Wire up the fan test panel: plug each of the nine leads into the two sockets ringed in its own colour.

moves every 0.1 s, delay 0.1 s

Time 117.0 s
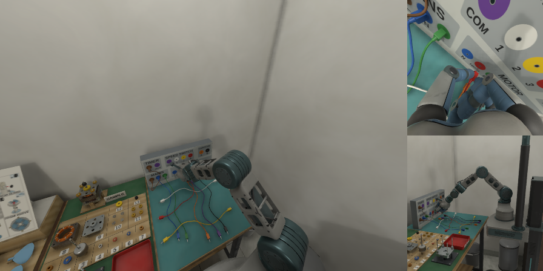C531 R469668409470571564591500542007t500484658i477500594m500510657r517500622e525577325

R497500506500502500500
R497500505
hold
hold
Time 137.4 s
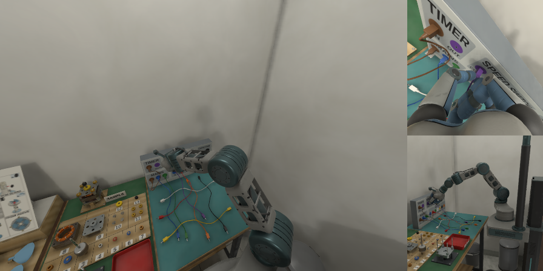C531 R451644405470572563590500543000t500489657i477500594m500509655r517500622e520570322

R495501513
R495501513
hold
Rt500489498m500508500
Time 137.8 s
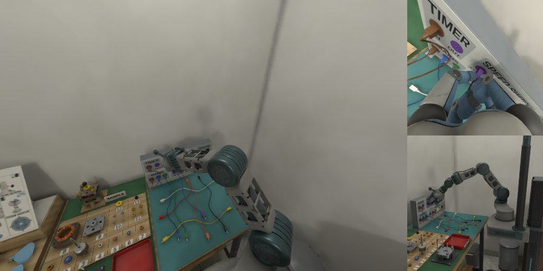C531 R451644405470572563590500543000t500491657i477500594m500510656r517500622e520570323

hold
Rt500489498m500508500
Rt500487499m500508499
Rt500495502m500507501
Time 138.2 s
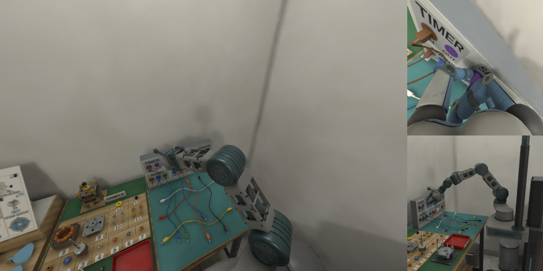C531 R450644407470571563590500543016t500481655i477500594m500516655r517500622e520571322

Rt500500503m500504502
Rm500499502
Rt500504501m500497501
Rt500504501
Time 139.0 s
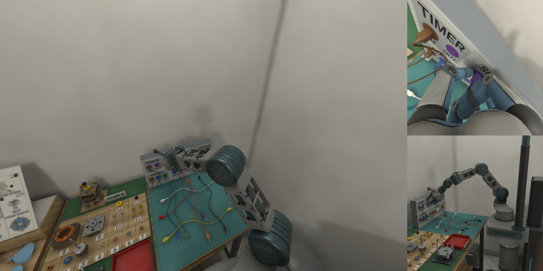C531 R450644407470571563590500543019t500481658i477500594m500519657r517500622e520571323

Rt500494498
R501496498
R502492496t500499501
R504487493500498500500
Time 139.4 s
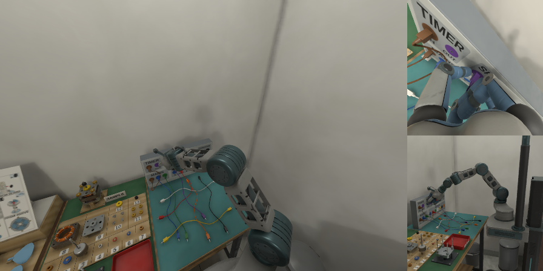C531 R451643407470571564590500543023t500476656i477500594m500518657r517500622e520571322

R506484490499495499500t500502501
R510484485497490498500
R514486482495484497500
R518491480494478496500
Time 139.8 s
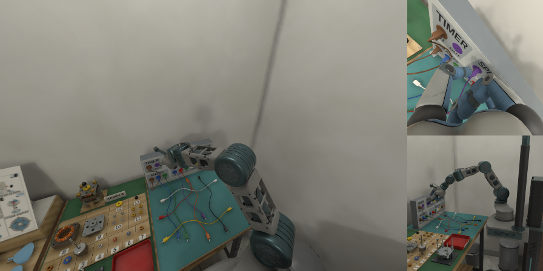C531 R453637402465573559585500552022t500478657i477500594m500518657r517500622e526567319

R519496479494474495500
R518499478494472494500
R518499478494471494500
R518500478494470494500e517503508
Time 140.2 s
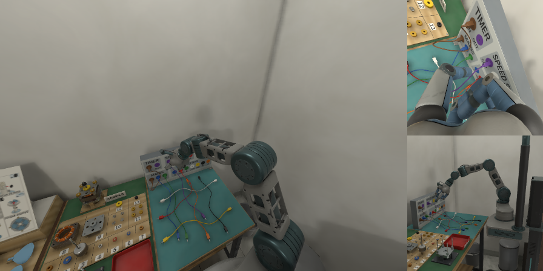C531 R460635392453580538561499579021t500478657i477500594m500518657r517500622e537563317

R518500479495470494500e513505510
R518500480497470495500e511505511
R517500481498470496500
R516501482499469497500
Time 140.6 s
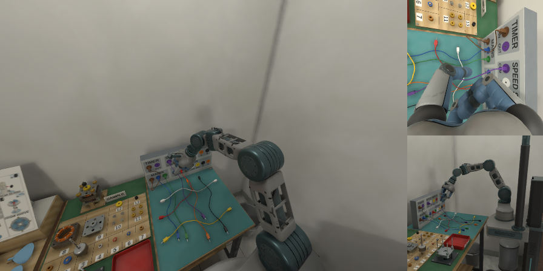C531 R468636383449585513524499597021t500478657i477500594m500518657r517500622e543564320

R515502482499469498500
R514505483499469499500
R514507485499469499500
R513511487499469500500
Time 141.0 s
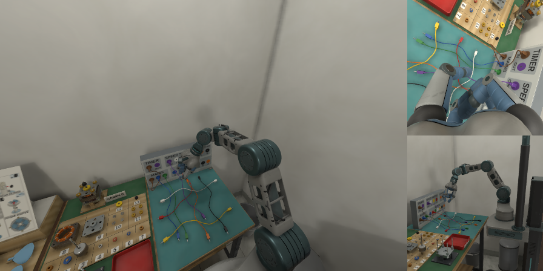C531 R474637375451587491481499598021t500478657i477500594m500518657r517500622e545567327

R512515488499470500500
R511517489499470500500
R510517490499469499500
R509517492500469499500e482511527
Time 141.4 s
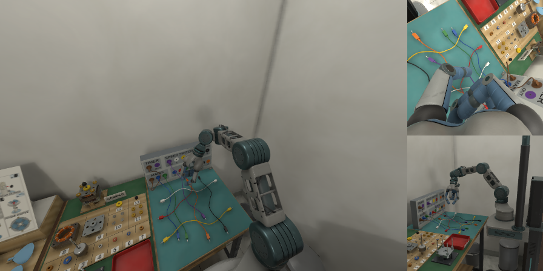C531 R479642370459586471442500581021t500478657i477500594m500518657r517500622e542572337

R508518493500470500500e480506523
R507517493499470500500e477504521
R505517495499470500500e474503519
R504517497500470499500e473504516
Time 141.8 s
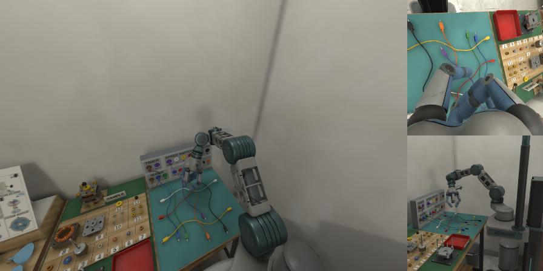C531 R483649366475586456413499549021t500478657i477500594m500518657r517500622e535575347

R505517497499470499500e473505514
R505517498499470500500e474506512
R503517499499470500500e474507509
R503517500498470499500e474508507
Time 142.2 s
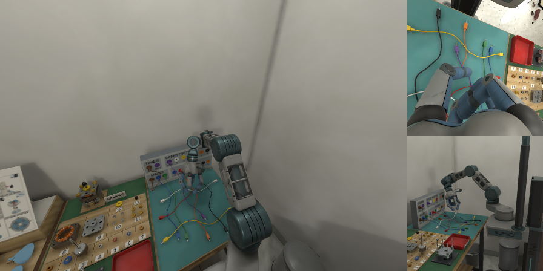C531 R485656365495586448400499508021t500478657i477500594m500518657r517500622e524577353

R502516501498470499500e476512507
R502516501498470499500e479515505
R502516502498471499500e482518503
R502514502498474498500
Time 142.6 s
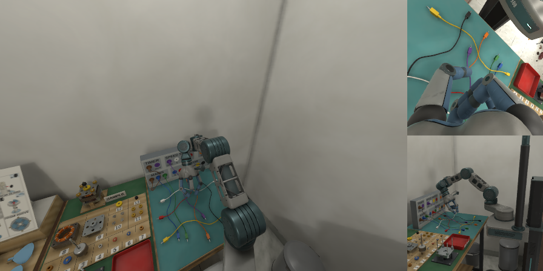C531 R487663365519584448406499465021t500478657i477500594m500518657r517500622e514582356

R501512501499478498500
R501509501499484499500
R501506500500490500500
R500503501500495500500
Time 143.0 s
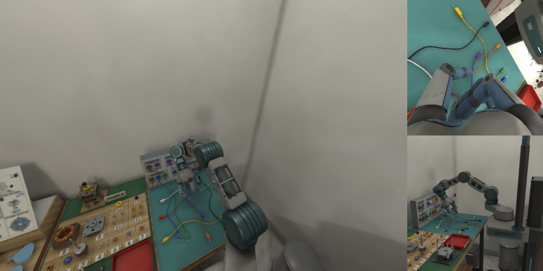C531 R488668366534582454420500440021t500478657i477500594m500518657r517500622e508589358

R500501500
hold
hold
hold
R503503495499500499500
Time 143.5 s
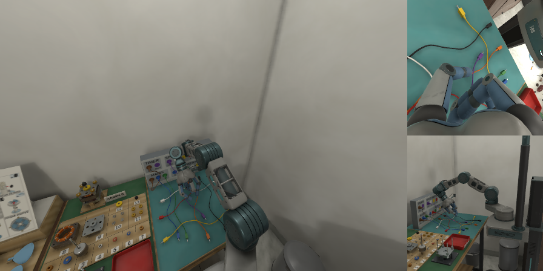C531 R488668366535582455422500438021t500478657i477500594m500518657r517500622e508590358

R507507490497499497500
R514513482495498496500
R518518476494498495500e509511493
R521522473493498494500
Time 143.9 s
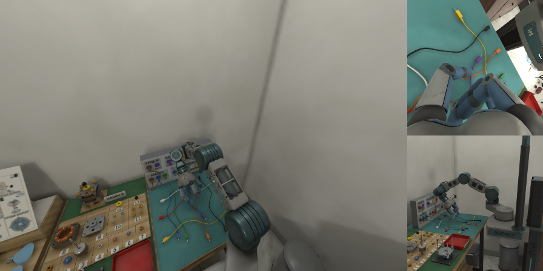C531 R491671362539579452422500437021t500478657i477500594m500518657r517500622e509592357

R520523474494499495500
R514524481495499496500
R509523488
R504517494
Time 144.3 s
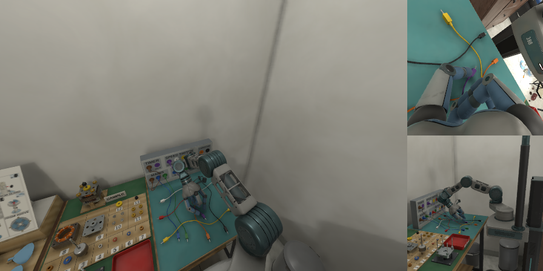C531 R499681352545571447424500435021t500478657i477500594m500518657r517500622e512600355

R501511497500500500500
hold
hold
hold
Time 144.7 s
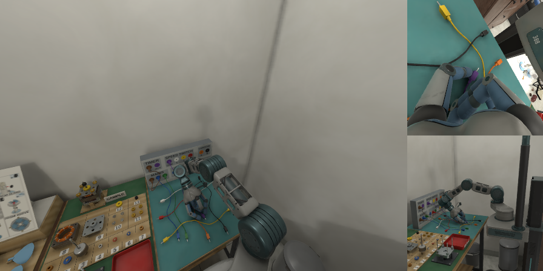C531 R500686350546571446424500435021t500478657i477500594m500518657r517500622e513605355

R501500501
hold
hold
R500501500
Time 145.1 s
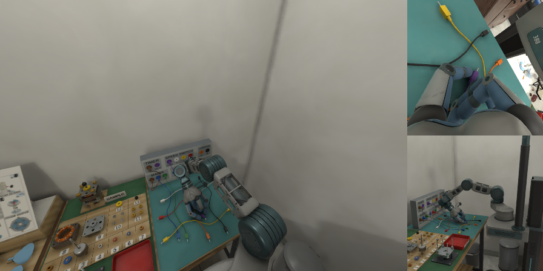C531 R500686350546571446424500435021t500478657i477500594m500518657r517500622e513605355

hold
hold
R500500500m500500501
R500499500t500500501m500499501
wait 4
Rm500501500
hold
Rt500500499
hold
hold
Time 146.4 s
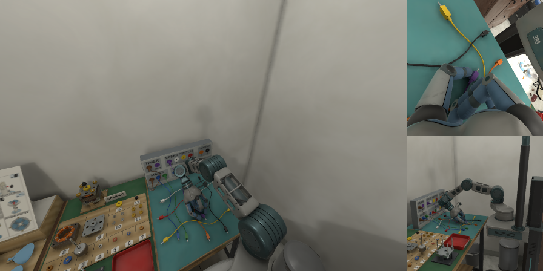C531 R500686350546571446424500435021t500478657i477500594m500518658r517500622e513605355

hold
Rt500504500m500497499
Rt500506500m500490498
hold
Rm500492499
Rt500502500m500494499
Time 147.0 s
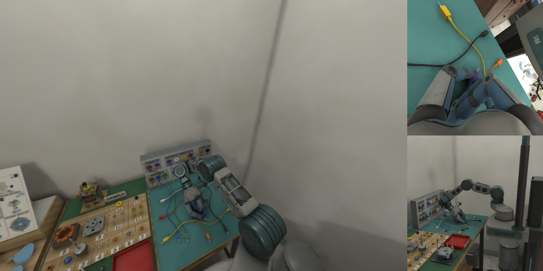C531 R500686350546571446424500435010t500483657i477500594m500512657r517500622e513605355

Rt500504500m500491498
Rt500505500m500489496
Rt500507498m500487493
Rt500508496
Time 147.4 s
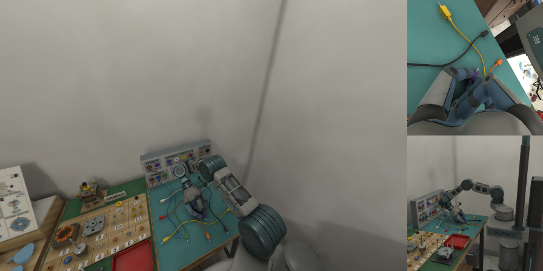C531 R500686350546571446424500435008t500483659i477500594m500509658r517500622e513605355

Rt500509494m500490493
hold
hold
hold
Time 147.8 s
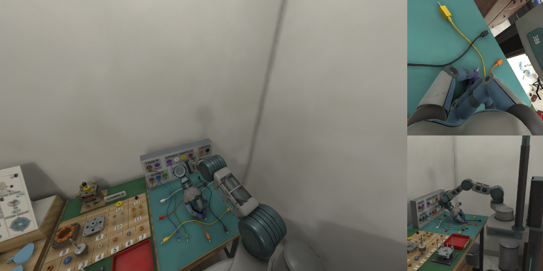C531 R500686350546571446424500435007t500484657i477500594m500510658r517500622e513605355

R500496499
R500491500
R499485500
R499480501500502500500
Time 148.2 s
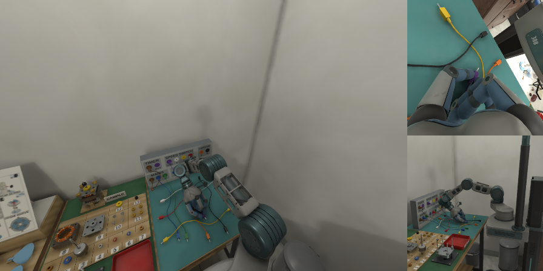C531 R500684350546571446424500435007t500484657i477500594m500510658r517500622e513604354

R497474503501507501500
R495472505503512502500
R491473507505517503500
R488475508506522503500
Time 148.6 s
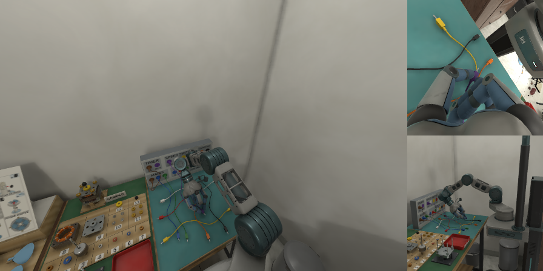C531 R499674351540573444418500442007t500484657i477500594m500510658r517500622e515593354

R487476510506526503500
R486477511507527503500
R486477510508528502500
R485477509507528501500
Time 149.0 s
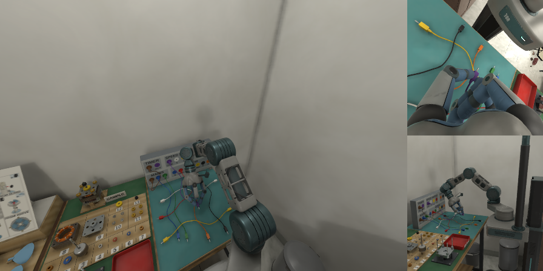C531 R493664355516580442404500474007t500484657i477500594m500510658r517500622e520580353

R485478510506529501500
R485478511505529500500
R485477510504529500500
R484477510503529500500
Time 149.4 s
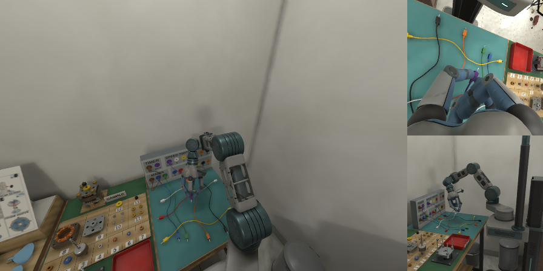C531 R486655360493585448401500515007t500484657i477500594m500510658r517500622e525571347

R484477510501529500500
R484477509500529500500
R484478509500529500500e508490485
R484479509500529500500
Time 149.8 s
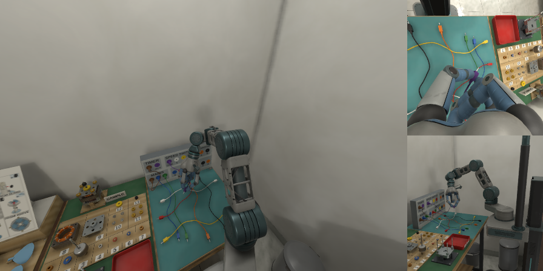C531 R479645364473587458416500554007t500484657i477500594m500510658r517500622e527565341

R485481510500529500500
R483484510500529500500
R482489508500529500500
R483493508500529500500
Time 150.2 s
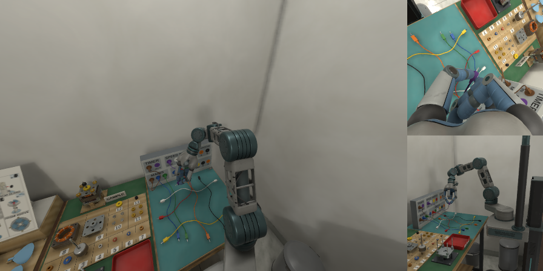C531 R471638368459587473445500584007t500484657i477500594m500510658r517500622e529560333

R483497509500529500500
R483499509501530501500
R483500508501530501500
R483499508501529501500
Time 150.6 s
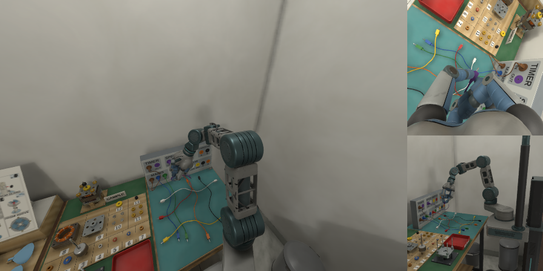C531 R464636373451587492485501599007t500484657i477500594m500510658r517500622e529557323

R482499508501529502500
R482500508501529503500
R482500508502529504500
R482500508503529505500
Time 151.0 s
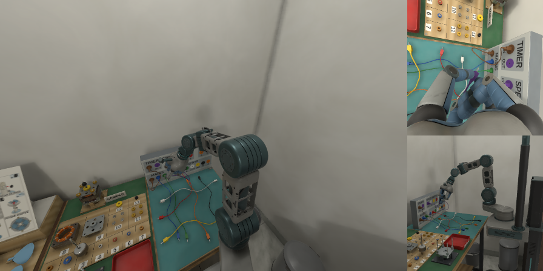C531 R457636377449585514527500596007t500484657i477500594m500510658r517500622e527555314

R482500508504528506500
R482500507505528506500
R481501507506528506500e485500489
R481501508506528505500
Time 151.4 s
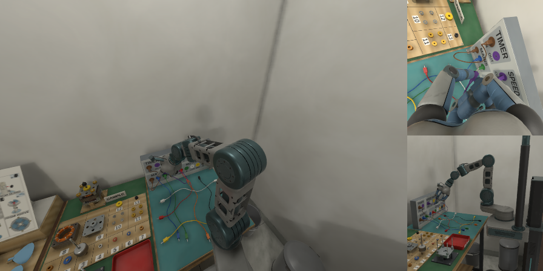C531 R449636381453580538563500578007t500484657i477500594m500510658r517500622e523555306

R482502509506525504500
R482504510506522503500
R484509512505516502500
R487511515504511501500
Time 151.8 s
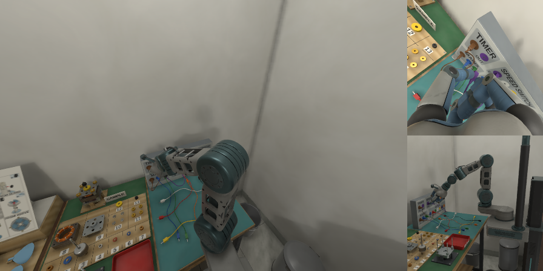C531 R442636385465573559586500551007t500484657i477500594m500510658r517500622e512555305

R490512516
R492511514501502500500
R495509510
R497506507
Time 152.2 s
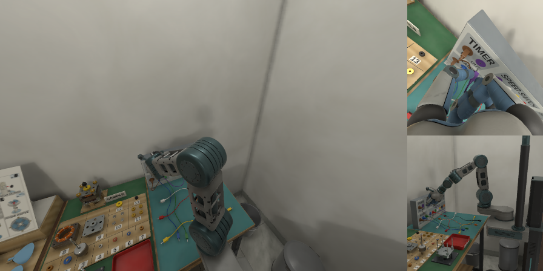C531 R438641392471571564591500542007t500484657i477500594m500510658r517500622e501556310

hold
R500501501
hold
hold
R498500503500502500500
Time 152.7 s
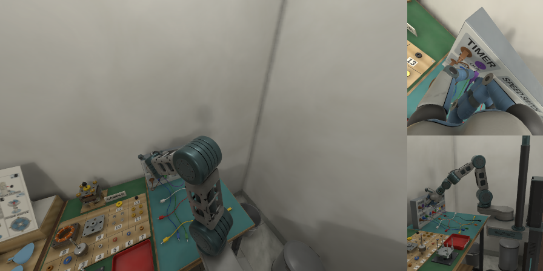C531 R437643394471571564591500542007t500484657i477500594m500510658r517500622e499556312

R496500506500504500500
R496501507
R497501505500502500500
R499499503
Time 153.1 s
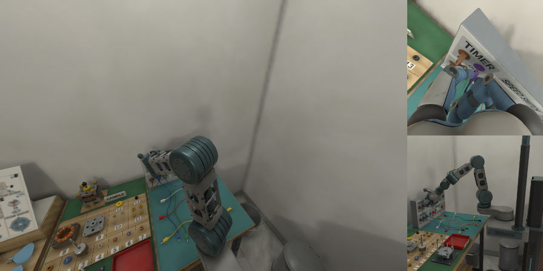C531 R436643396473571565592500538007t500484657i477500594m500510658r517500622e497557313

hold
R500500501
hold
hold
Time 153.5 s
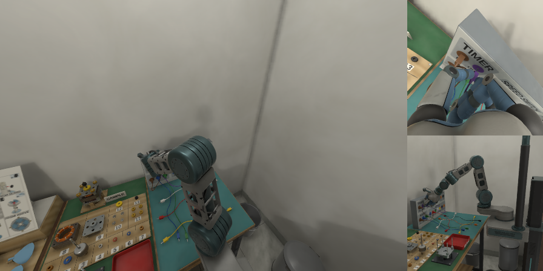C531 R436643396474571566593500537007t500485657i477500594m500510658r517500622e496557313

hold
R498501505
R496502508
R496502507
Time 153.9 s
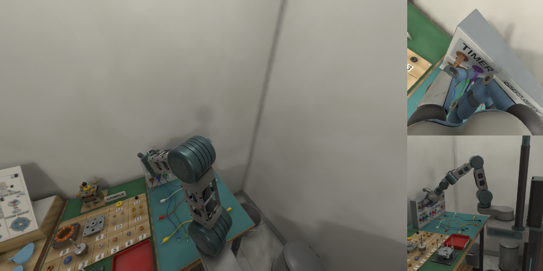C531 R435643397474571566593500537007t500485657i477500594m500510658r517500622e495557314

R498501504
hold
hold
hold
Rt500492500m500508500
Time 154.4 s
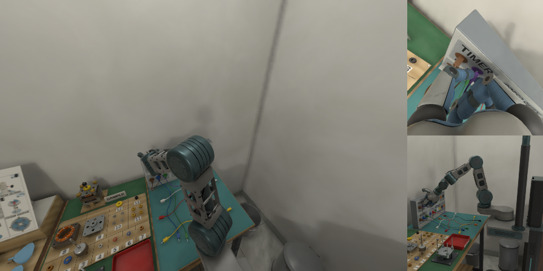C531 R435643398474571565593500537007t500485657i477500594m500511657r517500622e494557315

Rt500489500
Rt500486500m500508500
Rt500496500m500506500
Rt500503501m500501501
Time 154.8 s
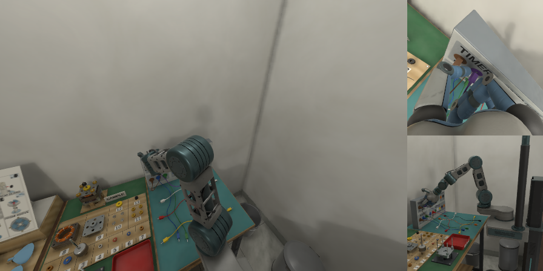C531 R435643399474571566593500537026t500473656i477500594m500518657r517500622e494557315

hold
hold
Rm500499500
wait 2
R501501498500499500500
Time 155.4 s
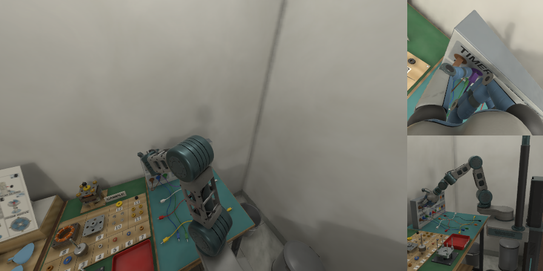C531 R434643398474571566593500537022t500478657i477500594m500518658r517500622e494557315

R502501495500498500500
R504503491500497500500
R504504489500497500500
R503503490500497500500
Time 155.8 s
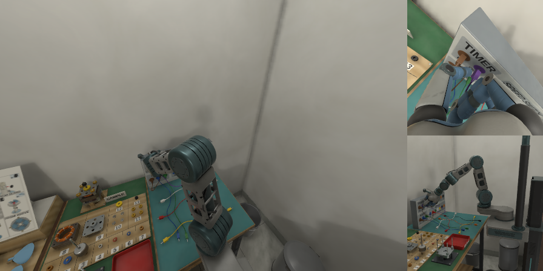C531 R435644396472571565592500540022t500478657i477500594m500518658r517500622e496557314

R503502493
R502501497500499500500
hold
hold
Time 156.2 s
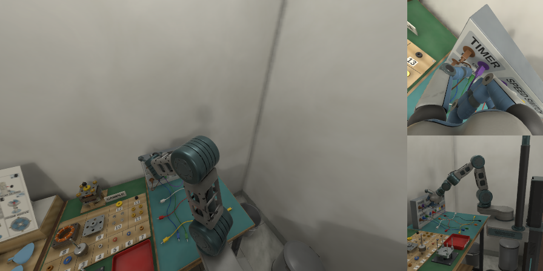C531 R436645393470571564591500543022t500478657i477500594m500518658r517500622e498556313

R500500500t500514499m500489497
hold
Rt500512499m500489497
hold
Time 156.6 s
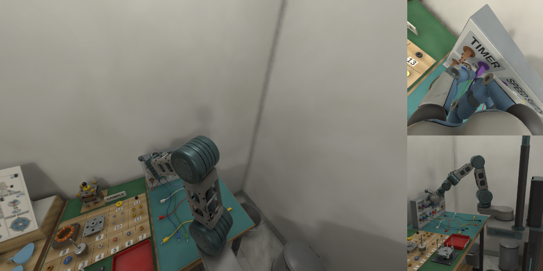C531 R436645393470571564590500543002t500489657i477500594m500510656r517500622e498556313

Rt500505499m500491497
Rt500507498m500487495
Rt500509497m500486494
Rt500511495m500484491
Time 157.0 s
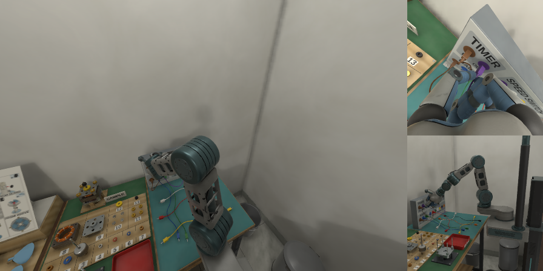C531 R436645393470571564590500543001t500490659i477500594m500510658r517500622e498556313

Rt500512492m500483490
Rt500514490
hold
hold
hold
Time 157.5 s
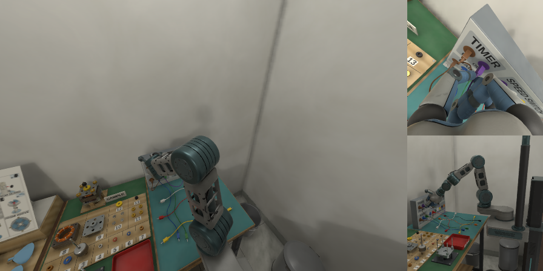C531 R436645393470571564591500543000t500489658i477500594m500509657r517500622e498556313

R498499503
R497498506
R496498508
R496498511t500505498m500495496
